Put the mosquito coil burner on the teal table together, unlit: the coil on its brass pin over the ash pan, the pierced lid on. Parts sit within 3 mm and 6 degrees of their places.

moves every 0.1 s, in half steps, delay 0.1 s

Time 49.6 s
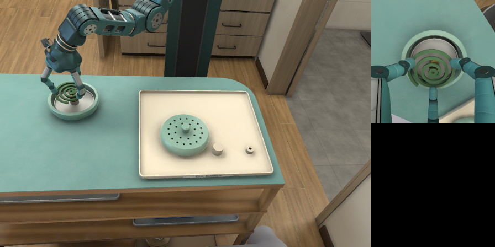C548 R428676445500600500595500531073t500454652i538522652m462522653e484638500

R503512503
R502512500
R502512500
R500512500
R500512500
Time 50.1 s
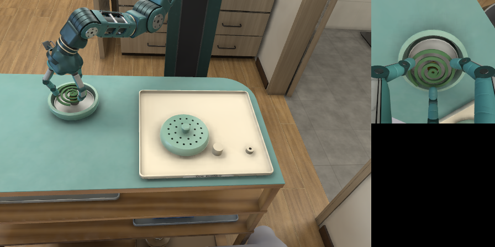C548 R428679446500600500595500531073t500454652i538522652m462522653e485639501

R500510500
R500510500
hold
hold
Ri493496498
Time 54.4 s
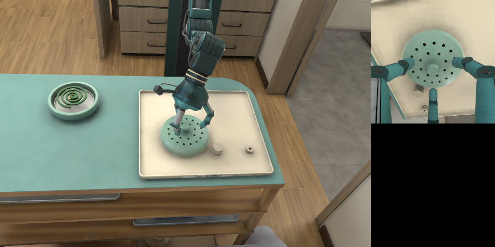C548 R520678417500600500553500585072t500456652i539522652m461523653e528646493

R500522502t500512500i490494500m510494500
R500510500t500512500i490494500m511494500
Rt500512500i490494500m511494500
R500500500t500512500i490494500m511494500
Rt500512500i490494500m511494500
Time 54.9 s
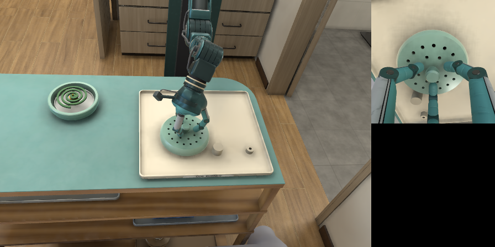C548 R521682417500600500553500585041t500473652i526515652m474515653e528647494

Rt500510500i489494500m511494500
Rt500501499i499499499m502499499
Rt500506496i493496495m509495494
Rt500513492i486492490m517490488
Rm517490490
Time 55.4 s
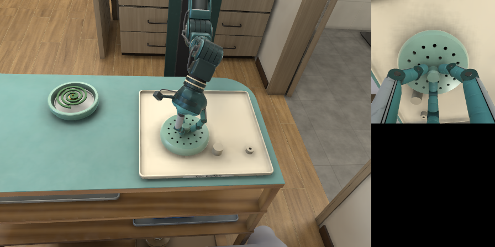C548 R520682417500600500553500585023t500481652i517510652m482511652e528647494

Rt500510495i490494495m513492493
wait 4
R500496500
hold
hold
R500480500
R500462500
R494436501t500511495i489494494m514491492
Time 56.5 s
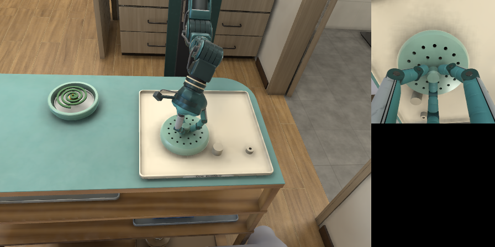C548 R520681417500600501553500585023t500481652i517510651m482510652e528647494

R485420505500504500500t500512494i487492493m516490491
R460426511500510500500t500514493i485491492m517489490
R435450521500514500500t500515493i485491491m518488489
R409478530500520500500m518488489
R396490533500522500500m518488489
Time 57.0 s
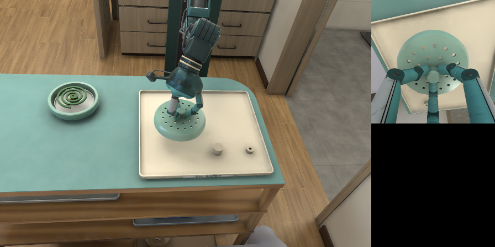C548 R511665420500600500559500580022t500482652i516510651m482510652e522644490

R391496535502524500500
R391496534500524500500m518488489
R391498534500524500500m518488489
R391496534500524500500i485491492m518488489
R391496535500524502500m518488489
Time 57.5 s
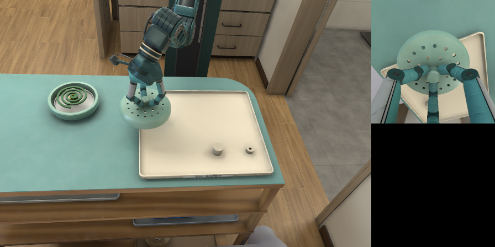C548 R486665427500600500574500568022t500482652i516509651m482510652e512645493

R389496535500524502500m518488489
R391496535500524502500m518488489
R391494534500524500500m518488489
R391496534500524500500m518487489
R391496534500524502500m518487489
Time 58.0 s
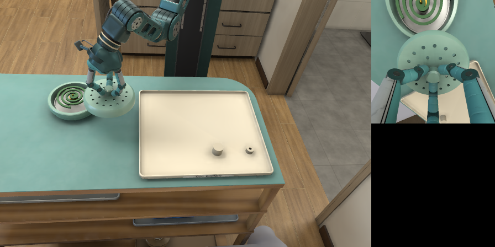C548 R454665437500600500587499548022t500482652i516510651m482510652e495641496

R395496534500522502500m518487489
R402498532500522502500m518487489
R422504525500518500500i485491492m518487489
R447510516500512500500m518487489
R475510508m518487489
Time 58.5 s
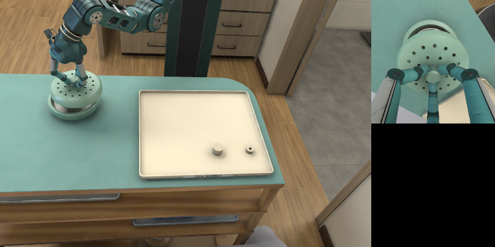C548 R431666444500600500595500532022t500482652i516510651m482510652e484636497

R493506502500502502500m518487489
R502500500m518487489
Rm518487489
Rm518487489
Rm518487489
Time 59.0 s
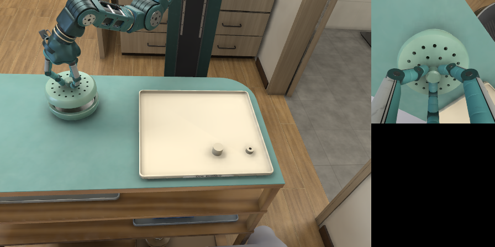C548 R428668445500600500595500530022t500482652i516510651m482510652e483635498

Rm518487489
Rm518487489
R502496500m518487489
Rm518487489
R502498500i486491492m518486489
Rm518486489
R501496502m518486489
Rm518486489
R501498502m518486489
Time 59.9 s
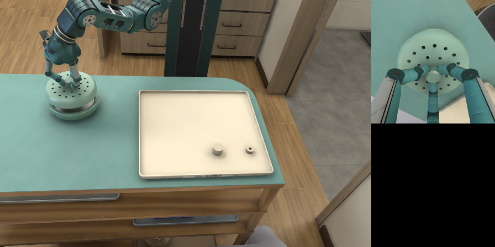C548 R428668445500600500595500530022t500482652i517510651m482510652e483636498

R501502502m518486489
R501504502m518486489
R501506502m517486488
R501506502i486491492m517486488
R500508502i486491492m517486488
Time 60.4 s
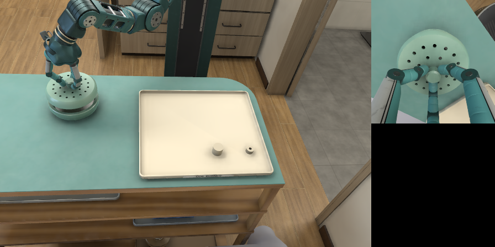C548 R428670446500600500595500530022t500482652i517510651m482510652e484637499

R500508502i486491492m517486489
R500508502i486491492m517486489
R502506500i486491492m517486489
R502506500i486491492m517486489
R502508500i486491492m517486489
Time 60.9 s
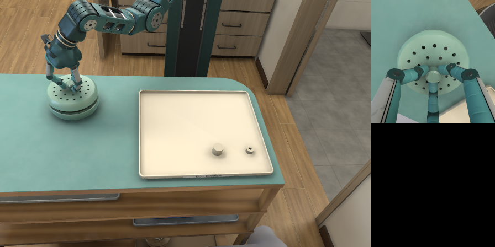C548 R428673446500600500595500530022t500482652i517510651m482510652e484638500

R500508500t499515492i486491492m517486489
R500506500i486491492m517486489
R500506500i486491492m517486489
R501504502i486491492m517486489
Ri486491492m517486489
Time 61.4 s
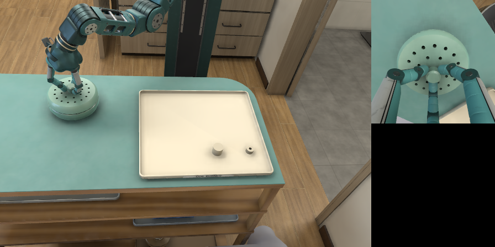C548 R428675446500600500595500530022t500482652i517510651m482510652e484638500

Rt499515493i486491492m517485489
Rt499515493m517485489
Rt499515493m517485489
R500500500t500508496i493495496m509492495
R500498500t500500499i499500500m501500500
Rt500499500i501500500m499500500
Rt500499500i501501500m499501500
Rt500498500i502501500m499501500
Rt500498500i502501500m498501500
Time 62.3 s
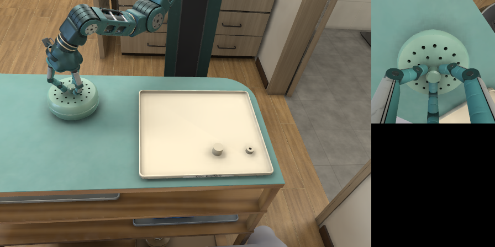C548 R428675446500600500595500530027t500479652i519511652m480512652e484638500

R502498500t500491500i508505500m493504500
R502496500t500485501i513507501m488507500
R500486500t500481500i516509501m484509500
R500472500t500481500i517510501m483510500
R501446502t500482500i517510500m484509500
R503416503i511507500
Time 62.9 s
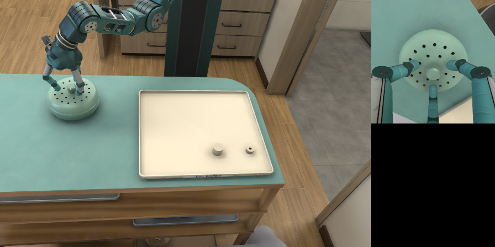C548 R428671446500600500595500530071t500456652i537522653m462522652e484637499

R515398516
R533400535
R541426545
R538456540
R525482526
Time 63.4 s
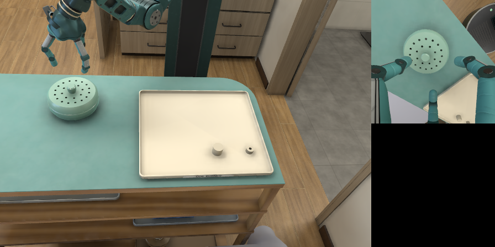C548 R434650451499600499595501530089t500447653i546526653m454527652e483634497

R512496511
hold
hold
hold
hold
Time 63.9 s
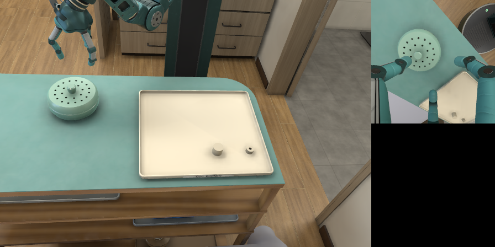C548 R437648455500600500595500530089t500447653i546526653m454527652e484636498

hold
R498502500
hold
hold
hold
hold
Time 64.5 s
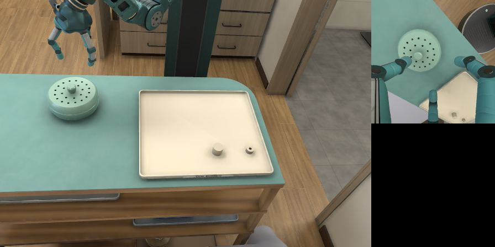C548 R437648455500600500595500530089t500447653i546526653m454527652e484636498

hold
hold
hold
hold
hold
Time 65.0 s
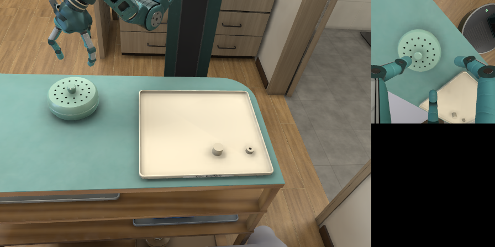C548 R437648455500600500595500530089t500447653i546526653m454527652e484636498

done
